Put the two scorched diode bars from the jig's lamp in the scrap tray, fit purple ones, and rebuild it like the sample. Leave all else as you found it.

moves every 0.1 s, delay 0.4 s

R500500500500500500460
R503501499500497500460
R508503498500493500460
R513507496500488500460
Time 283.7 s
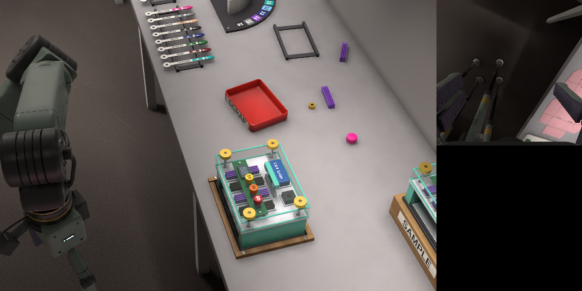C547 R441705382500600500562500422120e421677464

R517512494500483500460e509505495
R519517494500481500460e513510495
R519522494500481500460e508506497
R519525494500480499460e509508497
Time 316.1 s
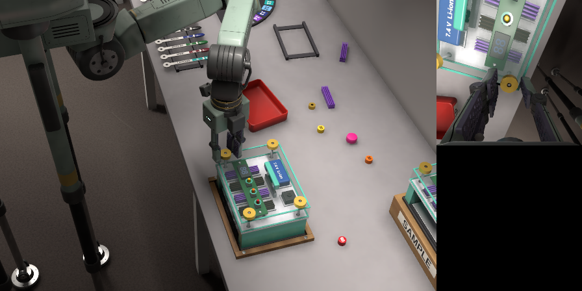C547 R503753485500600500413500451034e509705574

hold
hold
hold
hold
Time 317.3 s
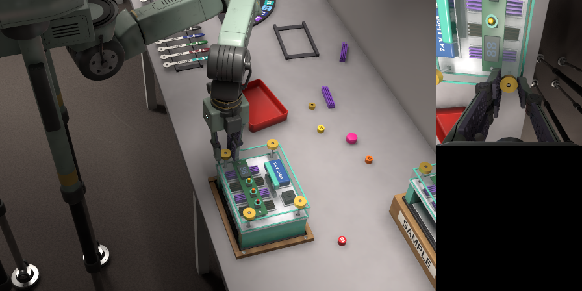C547 R502753485500600500407500464023e510707574

R501500500500446500500
R501500500500446500500
R501500500500445500500e496489500
R501500500500445500500e497492499
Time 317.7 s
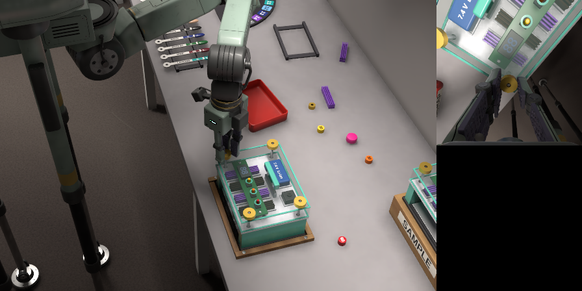C547 R503753485500600500444500417023e508702575

R501500500500445500500e501502499
R501500500500446500500e500500499
R501500500500446500500e501503499
R501500500500446500500e499498500
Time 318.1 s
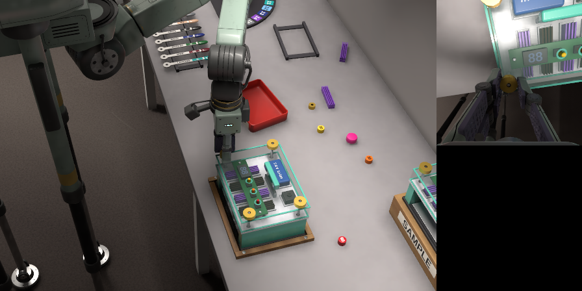C547 R503753485500600500521500402023e505695576

R501500500500445500500e499497500
R501500500500446500500e499497500
R501500500500446500500e501502500
R500500500500446500500e500500500
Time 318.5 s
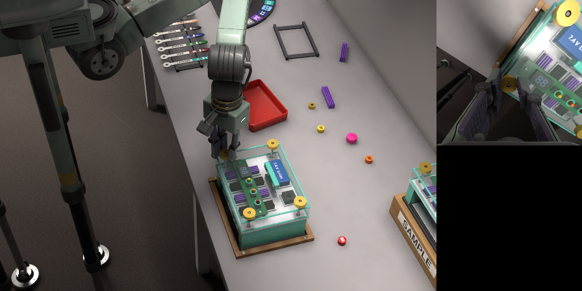C547 R503753485500600500585500447023e505695576

R500500500500446500500e501501500
R500500500500445500500e500499500
R500500500500445500500e500500500
R500500500500445500500e500501500
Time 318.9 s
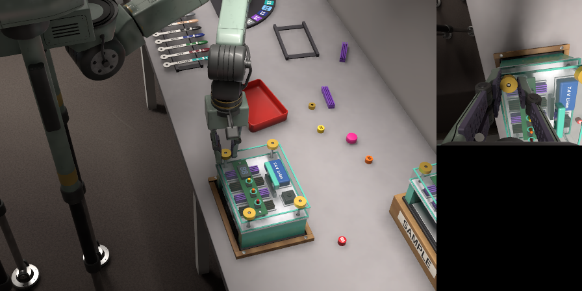C547 R503753485500600500597500523023e505694576

R500500500500445500500e501502500
R500500500500445500500e500499500
R500500500500446500500e500500500
R500500500500446500500e500501501
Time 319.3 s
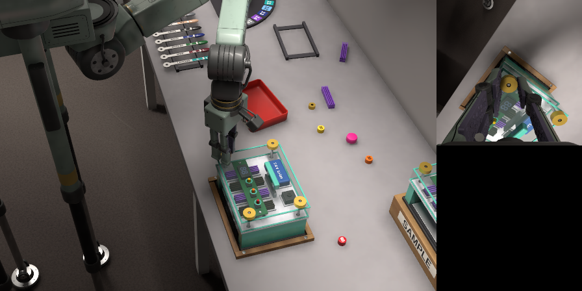C547 R503753485500600500551500586023e505694576

R500500500500446500500e498496501
R500500500500449500500e500500500
R501500500500468500500
hold
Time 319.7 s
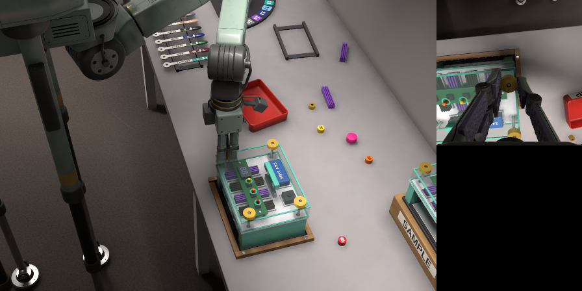C547 R503753485500600500474500596023e505694576

hold
hold
R501500500500500500510
hold
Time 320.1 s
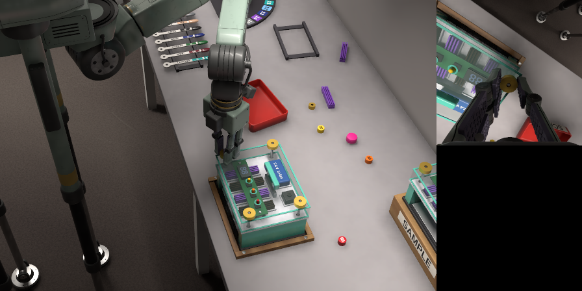C547 R503753485500600500425500566023e505694575

hold
R500500500
hold
hold
R500500500500512500500
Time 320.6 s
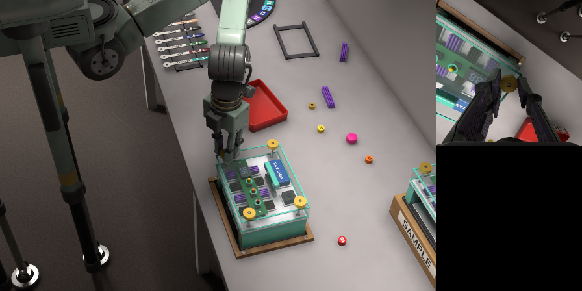C547 R503753485500600500424500565027e505694576

R500500500500533500500e506515500
R500500500500548500500
R500500500500552500500e509524498
R500500500500553500500
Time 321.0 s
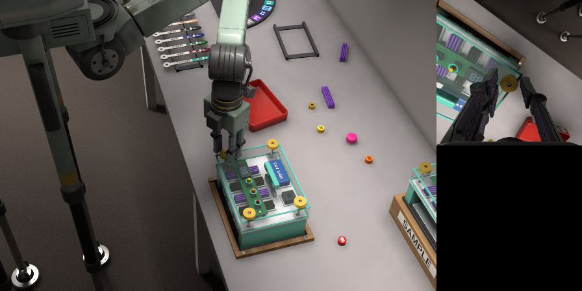C547 R503753485500600500426500567033e505694576

R500501500500553500500
R500500500500553500500e501503500
R500500500500553500500
R500500500500553500500e499497500
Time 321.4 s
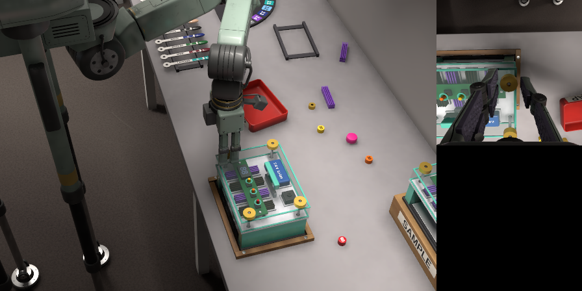C547 R503752485500600500485500599033e508702575

R500501499500553500500e500499500
R501500500500554500500
R500500500500554500500e500500500
R500500500500553500500
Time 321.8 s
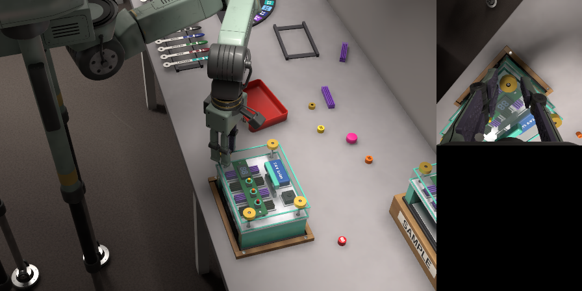C547 R503752485500600500560500580033e509706574

R500499500500554500500e498494501
R500500499500554500500e499497501
R500500500500553500500e500500500
R499500500500554500500e500500500
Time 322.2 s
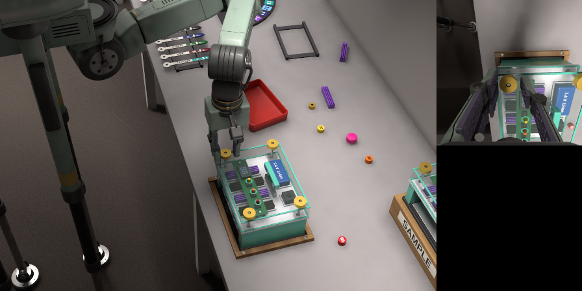C547 R503753485500600500599500514033e510706574

R500500499500554500500e501502499
R500500500500554500500e499497500
R500500500500553500500
R500500500500553500500e501503499
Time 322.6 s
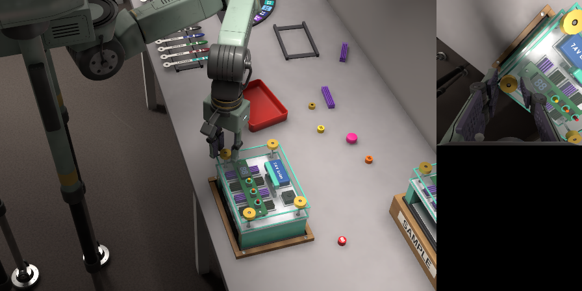C547 R503752485500600500580500440033e509706574

R499501499500553500500e500499499
R500500500500554500500e500500499
R500500501500553500500e498495501
R500500500500553500500
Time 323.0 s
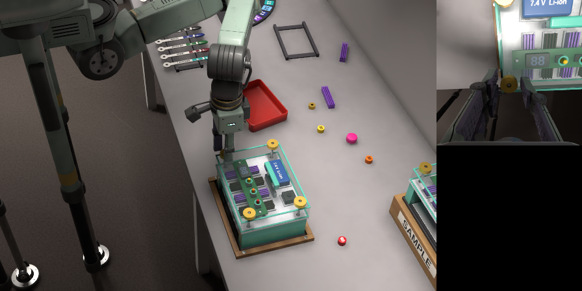C547 R503752485500600500513500401033e509706574

R499500500500553500500
R499500500500543500500
R500500500500520500500
R500500500
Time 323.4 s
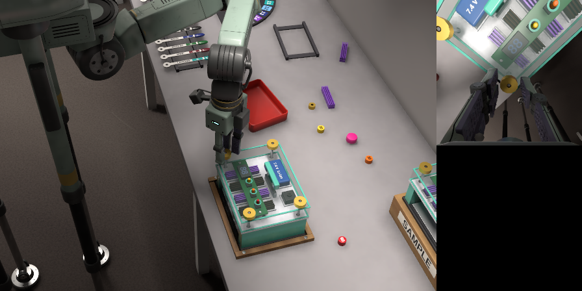C547 R503753485500600500439500421033e509706574

hold
R500500500501500500484
hold
hold
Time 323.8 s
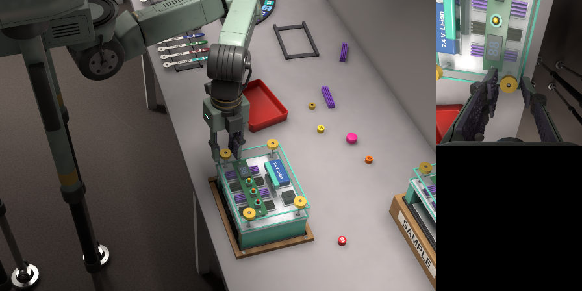C547 R503753485500600499409500459033e511710573

hold
hold
hold
hold
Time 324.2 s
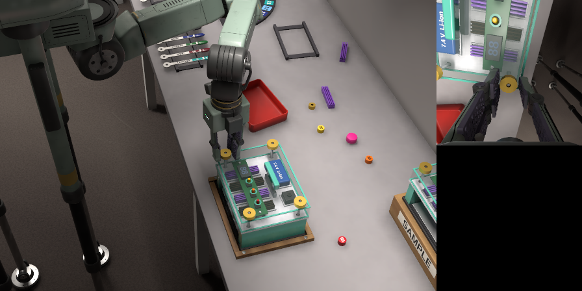C547 R503753485500600501409500459025e511710573

R500500500499500500490
R500500500499488500500
R500500500500467500500
R500500499500451500500
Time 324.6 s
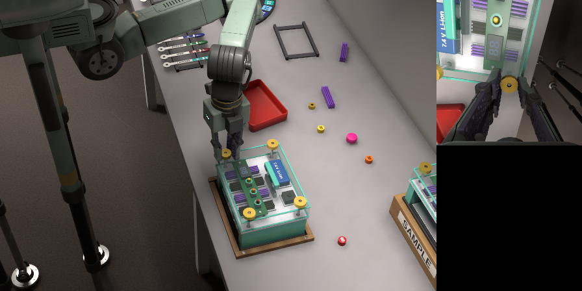C547 R503753485500600500409500459023e511710573

R500500499500446500500
R500500499500445500500e492476504
R500500500500446500500
R500500500500446500500
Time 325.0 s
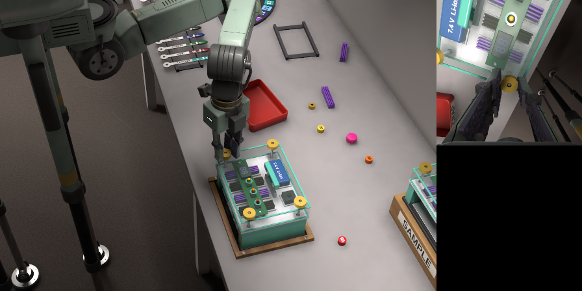C547 R503753485500600500426500433023e510708574

R500500499500446500500
R500500499500445500500e497492500
R501500499500446500500e499497499
R501500500500446500500e501503499
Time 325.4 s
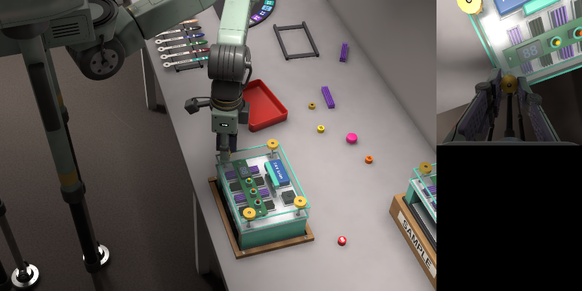C547 R503753485500600500497500400023e507699575

R501500500500446500500e499498500
R501500500500446500500e501502499
R501500500500446500500e500500499
R501500500500445500500e502504499
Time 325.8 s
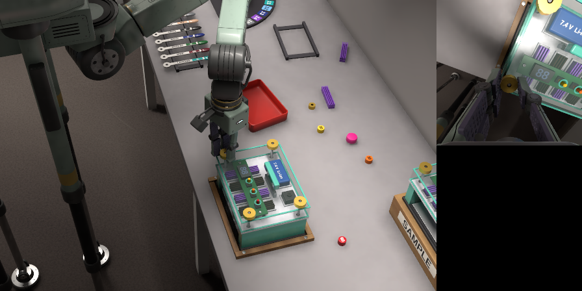C547 R503752485500600500570500428023e505693576

R501500500500446500500e500499500
R501500500500446500500e501502500
R501500500500446500500e499499500
R501500501500446500500e501504500
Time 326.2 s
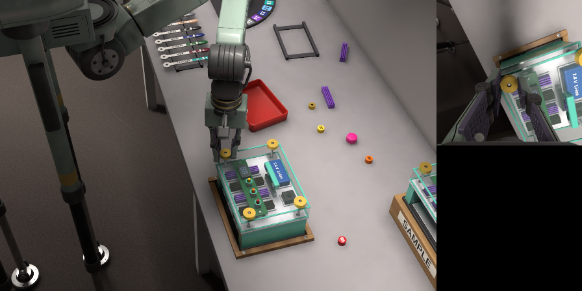C547 R503752485500600500600500500023e505694576

R501500501500447500500e499499501
R500500501500445500500e501502500
R500500501500445500500e499498500
R500500501500447500500e500501500
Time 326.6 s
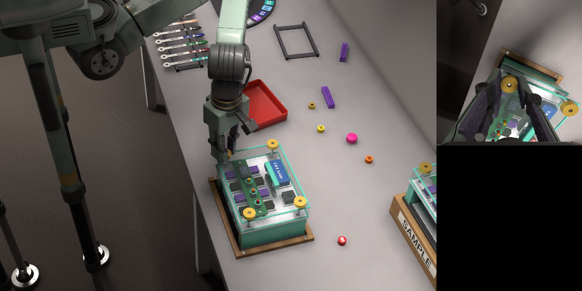C547 R503752485500600500570500572023e505694576

R500500501500447500500e498497501
R500500501500446500500e500500500
R500500500500446500500e499498500
R500500500500457500500
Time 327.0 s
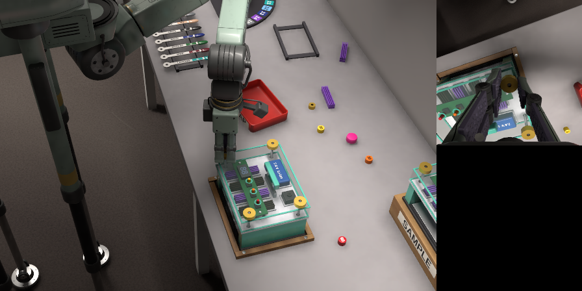C547 R503752485500600500497500600023e505694576

R500500500500480500500
hold
hold
R500500501500500500510
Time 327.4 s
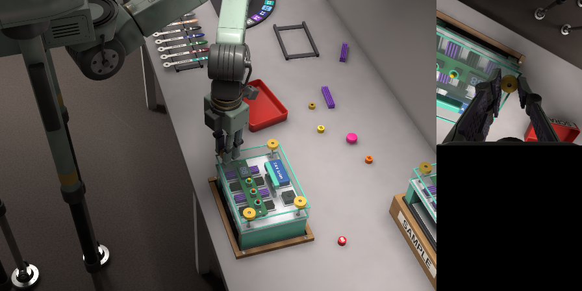C547 R503752485500600500427500568023e505693576

hold
hold
hold
R500500499500504500500
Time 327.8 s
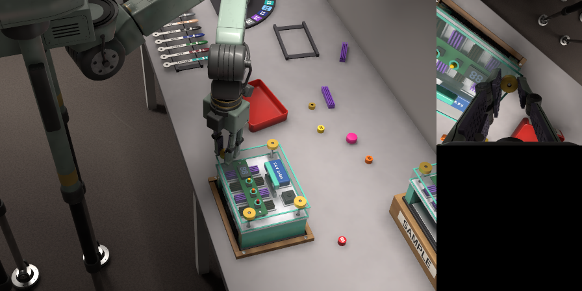C547 R503752485500600500421500561023e504692576

R500500500500522500500
R500500500500542500500e509520499
R500500500500552500500
R500500500500555500500
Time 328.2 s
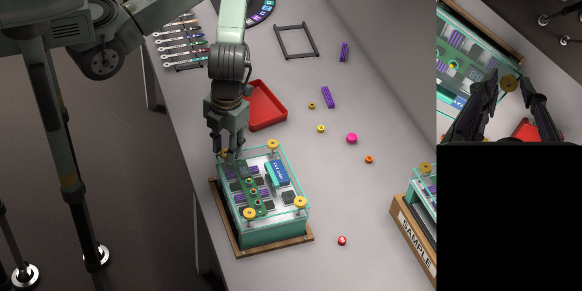C547 R503752485500600500421500561033e504692576

R500500500500554500500e508522496
R500500500500554500500
R501500500500554500500e502506498
R501500500500553500500
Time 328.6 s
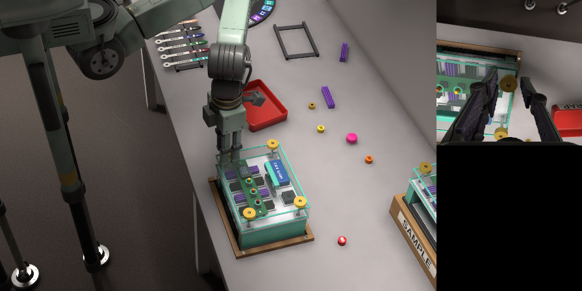C547 R503752485500600500470500596033e507698576

R500500500500553500500e502506498
R500501499500553500500e500498499
R500500499500555499500
R500500500500554500500e499496500
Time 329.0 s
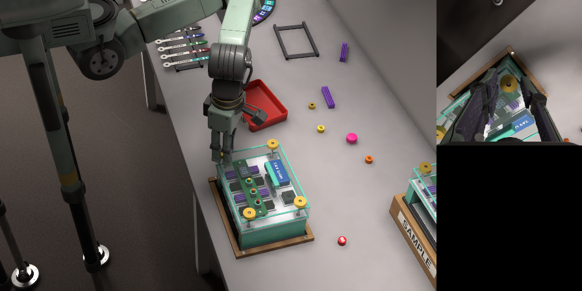C547 R503752485500600500548500588033e509705575

R500501500500553500500
R501500500500554500500e499497500
R500500499500554500500e499496500
R500499500500553500500e500500500
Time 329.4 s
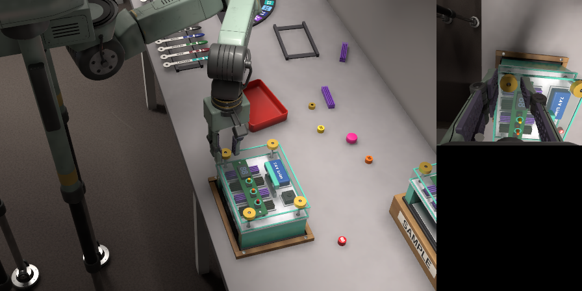C547 R503752485500600500596500527033e510706574

R499500500500554500500e500500500
R500500500500555500500
R500500500500554500500e499497500
R500500499500554500500e500499500
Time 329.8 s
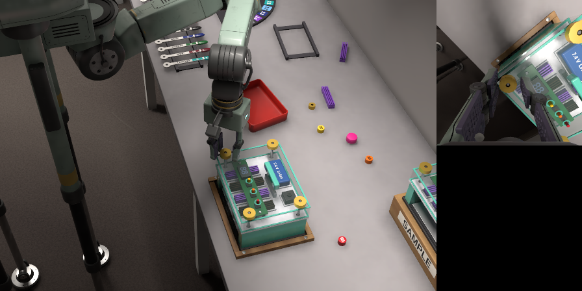C547 R503752485500600500587500451033e509705574

R500500500500554500500e499497500
R499500500500553500500e499498501
R500500500500554500500
R500500500500554500500e500500499
